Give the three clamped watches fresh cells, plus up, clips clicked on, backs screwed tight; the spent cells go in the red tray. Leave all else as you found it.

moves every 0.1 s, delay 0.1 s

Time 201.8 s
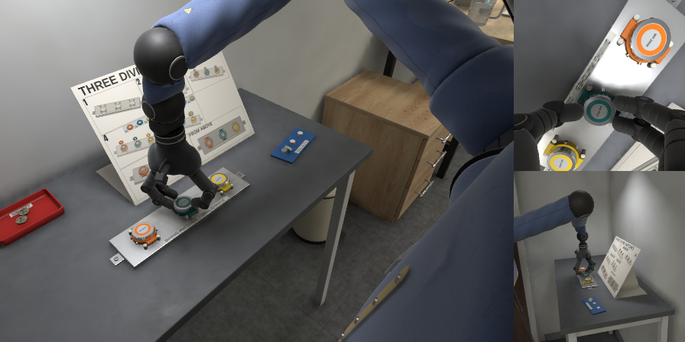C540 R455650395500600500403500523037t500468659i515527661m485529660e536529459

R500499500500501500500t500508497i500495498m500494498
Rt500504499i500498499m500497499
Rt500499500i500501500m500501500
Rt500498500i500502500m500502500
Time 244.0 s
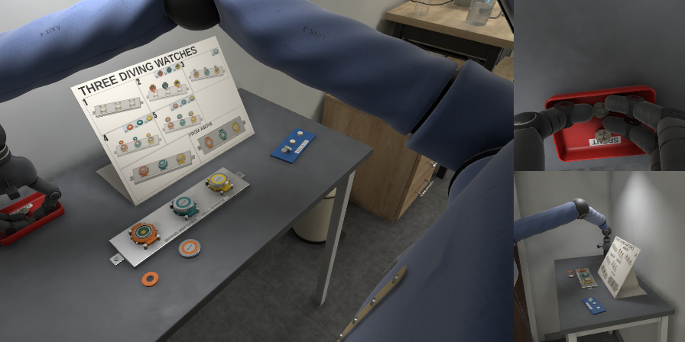C540 R369656388500600500420500439013t500481659i515516660m485517659e474538406

Rt500497500m500503500
hold
hold
hold
Rm500501501
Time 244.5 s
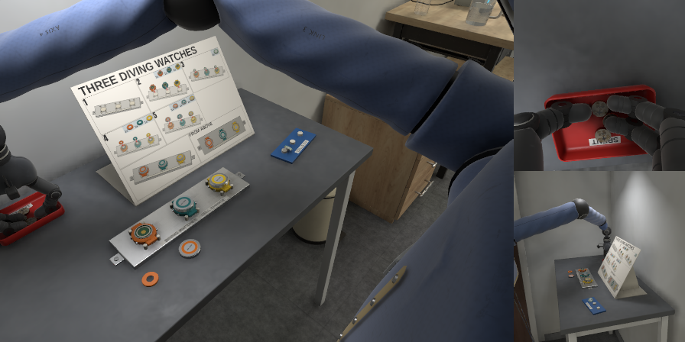C540 R369656388500600500420500440019t500478659i515519660m485519659e474538406

hold
R501496499m500501501
R501493499
R500487499
R501482498
R503476498500497500500t500501500i500501500
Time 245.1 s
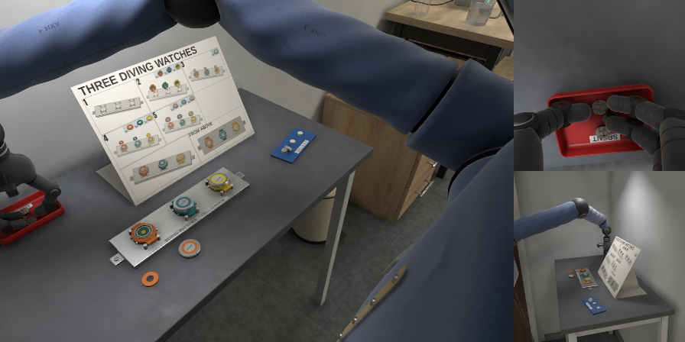C540 R369652388500600500420500439019t500478659i515519660m485520660e475535406

R505473497500494500500
R510474496500492500500
R516480494500490499500
R522487492500489499500e511484507
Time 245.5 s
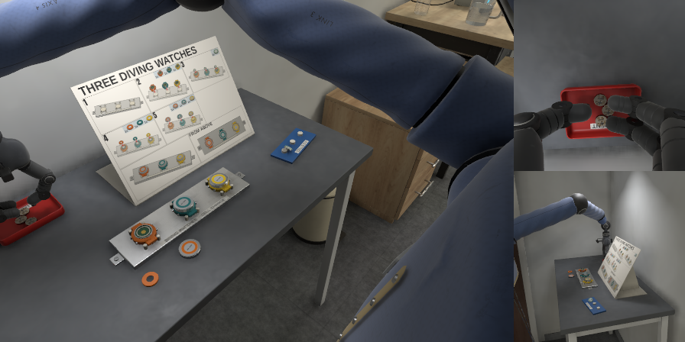C540 R372642387500600500426500432019t500479659i515520660m485520660e479528407

R528493489500489500500e514484512
R539496486500489500500
R548498483500489500500
R552499481500489499500
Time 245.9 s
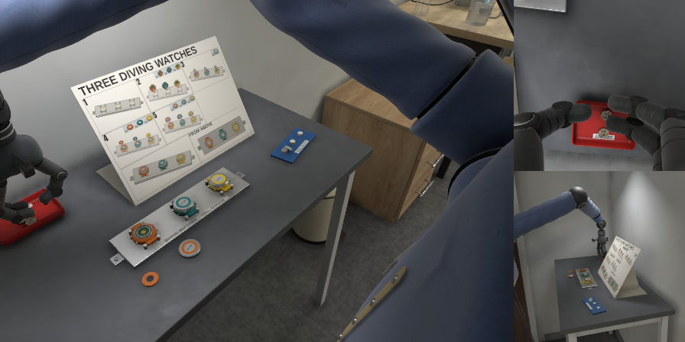C540 R385640382499600500439500421019t500479659i515520660m485520660e488520416

R552499481500489499500e524488522
R547499482499489499500e521489518
R543499485499489499500
R538499491500489499500
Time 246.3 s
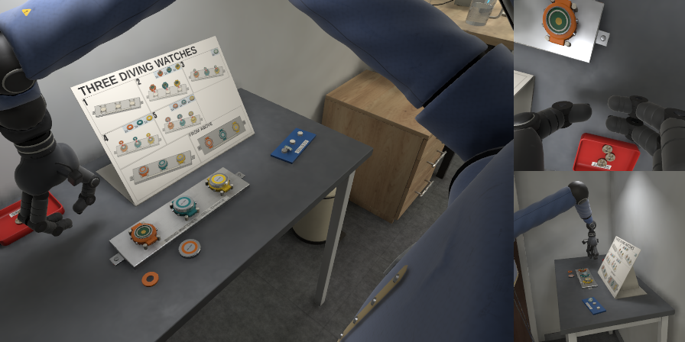C540 R407640374499600501452500412019t500479659i515520660m485520660e499514425

R535499497500489499500
R531499504499489499500
R531499510499489499500e521495516
R532499519500489499500e525494518
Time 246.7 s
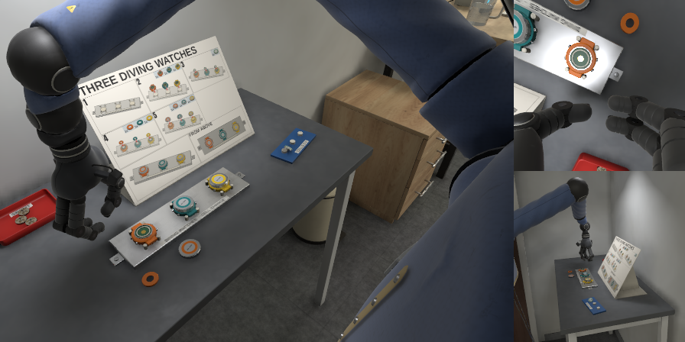C540 R421640375499600500468500405019t500479659i515520660m485520660e508511432

R535499525500489499500e530494521
R538499530500489499500e536495525
R541499533500489499500e540496526
R542499534500489499500e543496526
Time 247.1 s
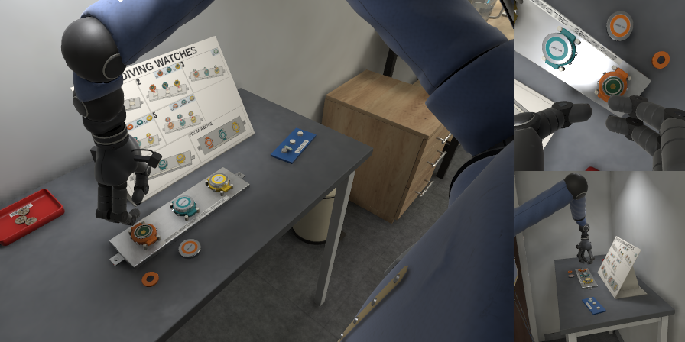C540 R437640386500600500484500401019t500479659i515520660m485520660e524508442

R542499533500489499500e544497525
R543499534500489499500e546498524
R543499535501489500500e548499522
R542499535501489500500e548500520
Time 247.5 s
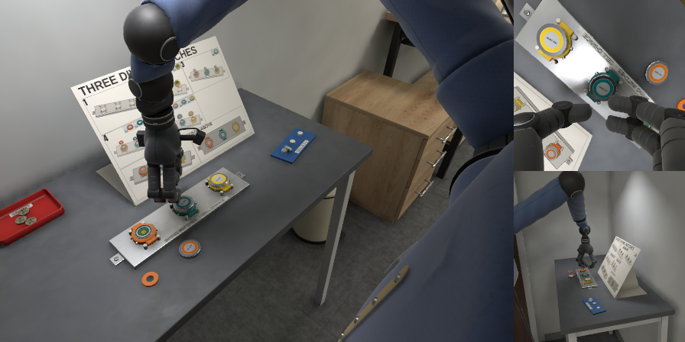C540 R455640401500600500500500400019t500479659i515520660m485520660e544507452

R543498534500488499500e549501519
R543498534500489499500e549502516
R543499534501489499500e550504515
R543499535501489499500e552505514
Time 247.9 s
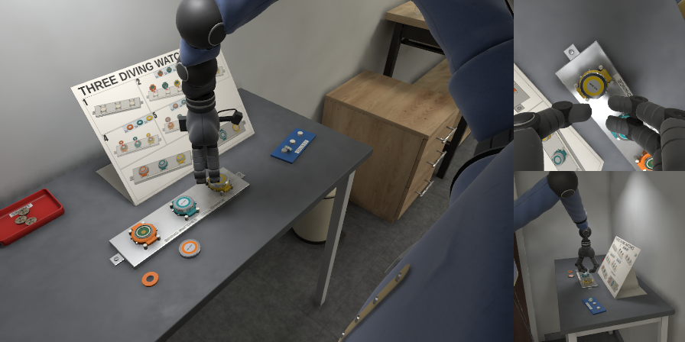C540 R474640416499600500517500401019t500479659i515520660m485520660e566507459

R543499535501489499500e553506512
R542498534501489500500e554507510
R542499533501489499500e552508508
R543499534501489499500e553510506
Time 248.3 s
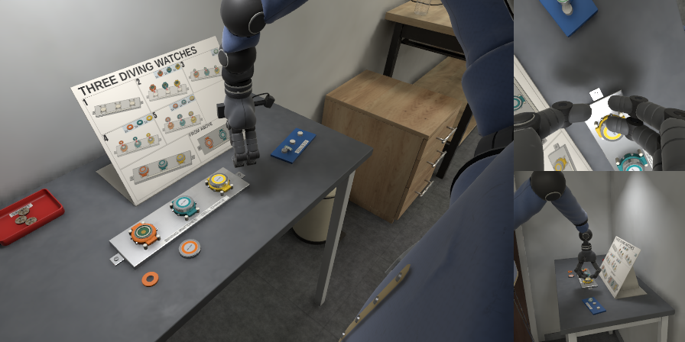C540 R492640431499600500533500406019t500479659i515520660m485520660e590509463

R542499534500489499500e554516506
R540498533500489499500e555529510
R538499532501489499500
R531503526501489499500
